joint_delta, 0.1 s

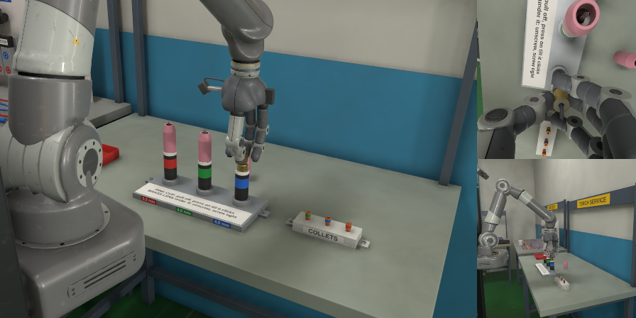R joints -26 14 -28 118 -7 58 -41, 506 12 149, 0 0 -100, 94 34 0, 15, tips 0 -14 174, 30 3 173, 0 25 179, -30 3 173. Torso joints 716. Camera -243 -601 570, 70 58 -41, 65 -76 3

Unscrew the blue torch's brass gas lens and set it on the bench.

R519503519495496501252485t500515493i500501500m500473490r500501500
